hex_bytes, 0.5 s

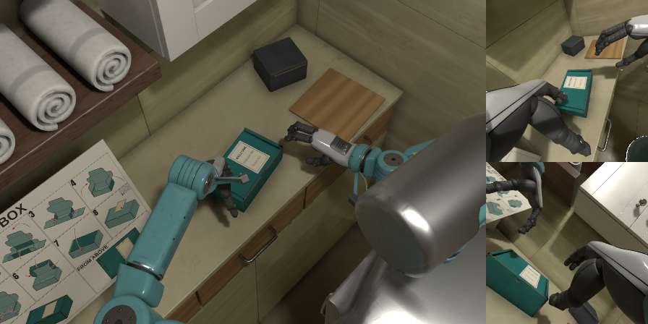R 93 1007 672, -56 72 40, -60 -69 40, 64, tips 15 7 124, 21 86 126, 4 86 125. L -69 992 551, 30 94 -13, 16 -19 -97, 96, tips 16 9 124, 21 -102 125, 4 -103 125. Base. Camera 2010, -3 84 54, 100 4 0

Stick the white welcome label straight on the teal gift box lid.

7FF7FC7F38008008005438008008008008008008008008007A784A7E981E810812012800800800800800800800800800800800800
